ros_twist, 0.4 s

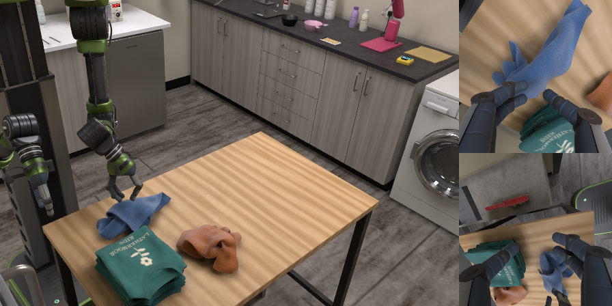R 453 -171 1013, 21 -1 -98, -96 19 -21, 50, tips 0 -34 146, 12 33 147, -12 33 147. L 479 67 937, 14 -2 -99, 77 63 9, 22, tips 0 20 145, 12 -19 146, -12 -20 146. Base. Camera 1461 -481 1851, -58 60 -56, 70 72 5

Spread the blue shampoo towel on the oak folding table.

right_twist: {linear: {x: 0.000, y: 0.000, z: 0.000}, angular: {x: 0.00, y: 0.00, z: 0.00}}
right_gripper: {position: 0.051}
right_thumb: {thumb_x: 0.000, thumb_y: 0.000, thumb_z: 0.000}
right_index: {index_x: 0.000, index_y: 0.000, index_z: 0.000}
right_middle: {middle_x: 0.000, middle_y: 0.000, middle_z: 0.000}
left_twist: {linear: {x: -0.087, y: 0.016, z: -0.019}, angular: {x: -0.09, y: -0.17, z: 0.44}}
left_gripper: {position: 0.026}
left_thumb: {thumb_x: 0.000, thumb_y: 0.000, thumb_z: 0.000}
left_index: {index_x: 0.000, index_y: 0.000, index_z: 0.000}
left_middle: {middle_x: 0.000, middle_y: 0.000, middle_z: 0.000}
cmd_vel: {linear: {x: 0.000, y: 0.000}, angular: {z: 0.000}}
